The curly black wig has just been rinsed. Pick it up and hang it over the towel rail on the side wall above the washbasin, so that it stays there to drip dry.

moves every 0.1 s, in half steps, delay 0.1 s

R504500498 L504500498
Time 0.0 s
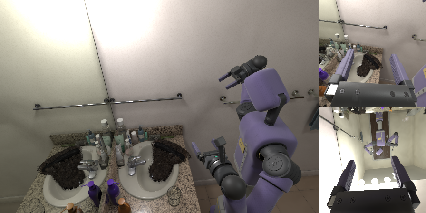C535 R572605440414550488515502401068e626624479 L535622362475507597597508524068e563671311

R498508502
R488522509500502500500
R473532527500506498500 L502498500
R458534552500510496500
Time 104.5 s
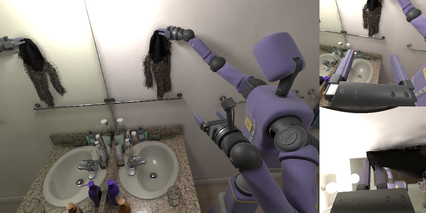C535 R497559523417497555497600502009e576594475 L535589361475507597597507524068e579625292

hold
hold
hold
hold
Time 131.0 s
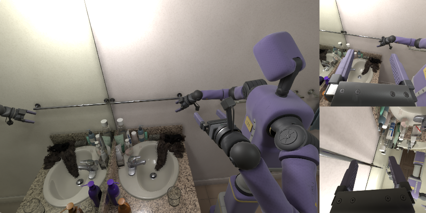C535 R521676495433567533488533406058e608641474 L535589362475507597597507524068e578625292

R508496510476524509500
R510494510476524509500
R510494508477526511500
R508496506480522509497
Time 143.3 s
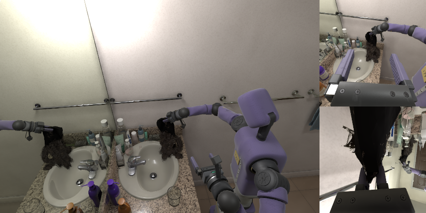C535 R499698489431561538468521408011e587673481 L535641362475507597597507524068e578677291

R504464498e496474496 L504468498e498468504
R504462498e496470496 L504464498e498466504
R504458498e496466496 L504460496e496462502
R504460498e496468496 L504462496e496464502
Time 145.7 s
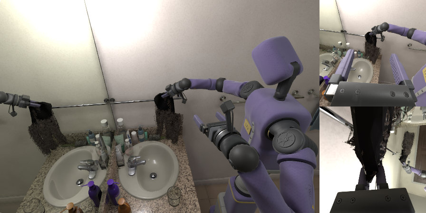C535 R499648489431561538468520408011e587627479 L535590362475507597597507524068e578626291

R504492498
L504498498
hold
hold
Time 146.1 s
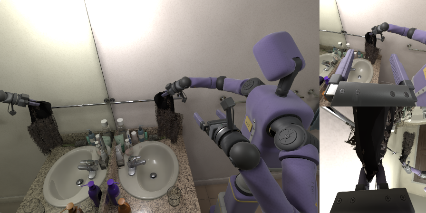C535 R499646489431561538468521408011e587625479 L535589362475507597597507524068e579624292

hold
hold
hold
hold
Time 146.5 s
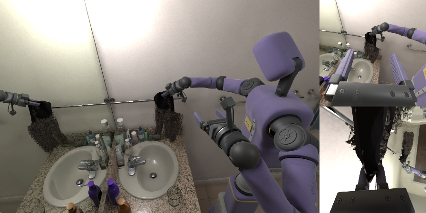C535 R499646489431561538468521408011e587625479 L535589362475507597597507524068e579624291

hold
hold
hold
hold
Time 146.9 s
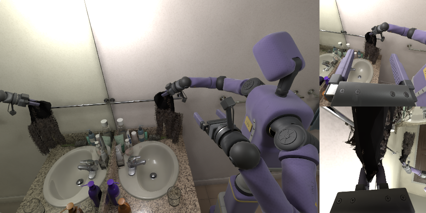C535 R499646489431561538468521408011e587625479 L535589362475507597597507524068e579624291

hold
hold
hold
hold
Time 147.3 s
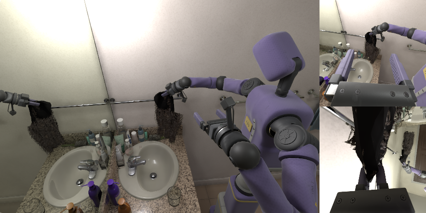C535 R499646489431561538468521408011e587625479 L535589362475507597597507524068e579624291

hold
hold
hold
hold
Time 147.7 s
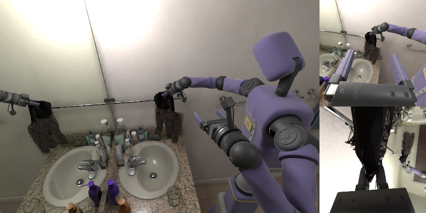C535 R499646489431561538468521408011e587625479 L535589362475507597597507524068e579624291

hold
hold
hold
hold
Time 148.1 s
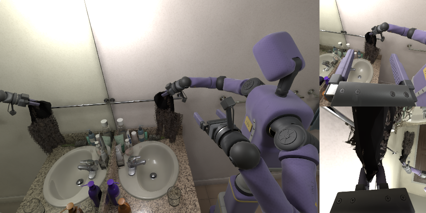C535 R499646489431561538468521408011e587625479 L535589362475507597597507524068e579624291

hold
hold
hold
hold
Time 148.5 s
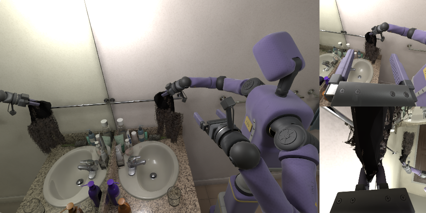C535 R499646489431561538468521408011e587625479 L535589362475507597597507524068e579624291

hold
hold
hold
hold
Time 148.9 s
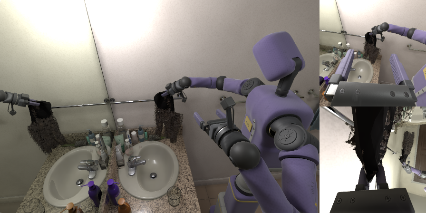C535 R499646489431561538468521408011e587625479 L535589362475507597597507524068e579624291

hold
hold
hold
hold
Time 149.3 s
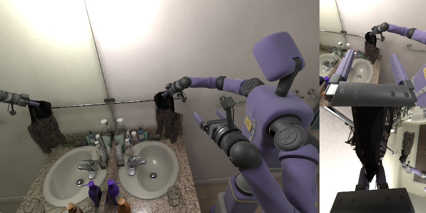C535 R499646489431561538468521408011e587625479 L535589362475507597597507524068e579624291

hold
hold
hold
hold
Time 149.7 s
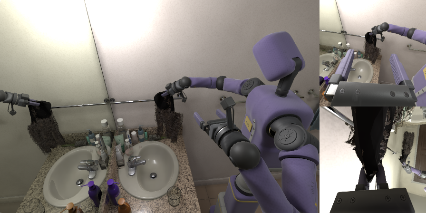C535 R499646489431561538468521408011e587625479 L535589362475507597597507524068e579624291

hold
hold
hold
hold
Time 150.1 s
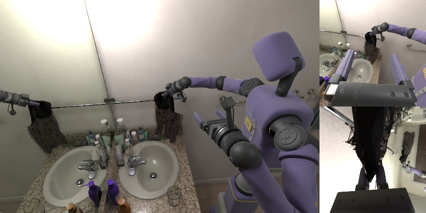C535 R499646489431561538468521408011e587625479 L535589362475507597597507524068e579624291

hold
hold
hold
hold
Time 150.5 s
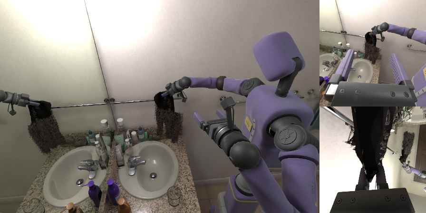C535 R499646489431561538468521408011e587625479 L535589362475507597597507524068e579624291

hold
hold
hold
hold
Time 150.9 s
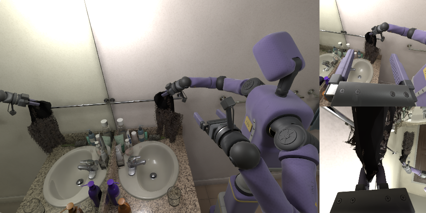C535 R499646489431561538468521408011e587625479 L535589362475507597597507524068e579624291

hold
hold
hold
hold
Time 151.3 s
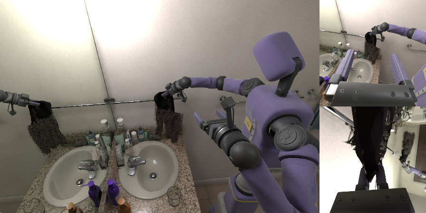C535 R499646489431561538468521408011e587625479 L535589362475507597597507524068e579624291

hold
hold
hold
hold
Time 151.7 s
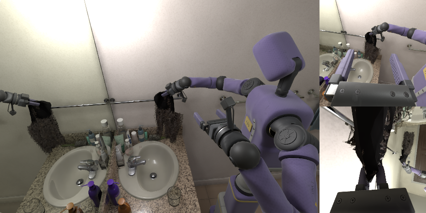C535 R499646489431561538468521408011e587625479 L535589362475507597597507524068e579624291

hold
hold
hold
hold
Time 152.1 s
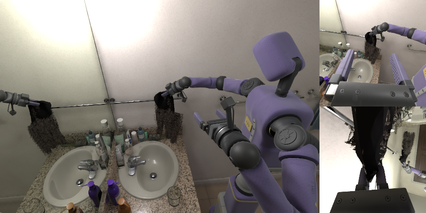C535 R499646489431561538468521408011e587625479 L535589362475507597597507524068e579624291

hold
hold
hold
hold
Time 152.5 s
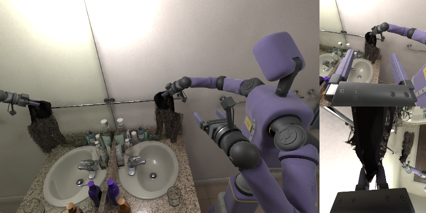C535 R499646489431561538468521408011e587625479 L535589362475507597597507524068e579624291

hold
hold
hold
hold
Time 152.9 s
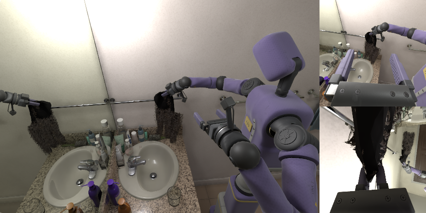C535 R499646489431561538468521408011e587625479 L535589362475507597597507524068e579624291

hold
hold
hold
hold
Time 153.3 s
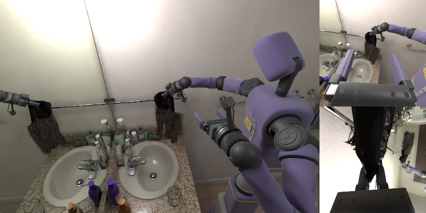C535 R499646489431561538468521408011e587625479 L535589362475507597597507524068e579624291

hold
hold
hold
hold
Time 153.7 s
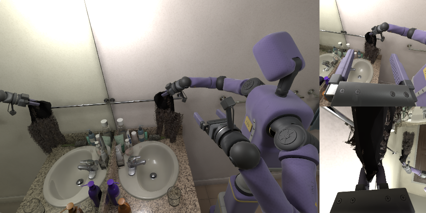C535 R499646489431561538468521408011e587625479 L535589362475507597597507524068e579624291

hold
hold
hold
hold
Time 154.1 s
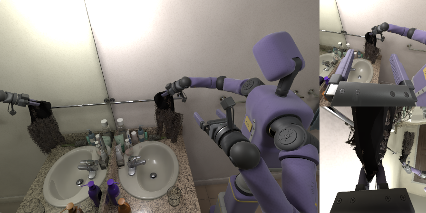C535 R499646489431561538468521408011e587625479 L535589362475507597597507524068e579624291

hold
hold
R504482498504498502500
R504462500508496504500
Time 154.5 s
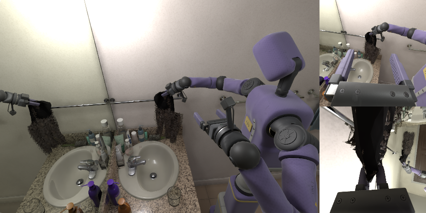C535 R499646489431561538468521408011e587625479 L535589362475507597597507524068e579624291

R504438502516496503500
R504418504522494505500
R504404506524492509500
R504396506526492509500
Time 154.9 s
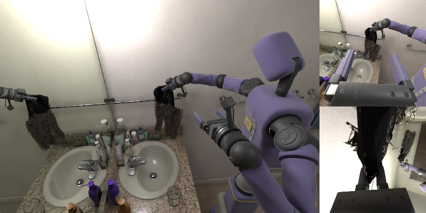C535 R499634490428555542470530409011e587621480 L535589362475507597597507524068e579624291

R504394506528492509500
R502394506530494509500
R502394504530494509500
R502394504528492509500
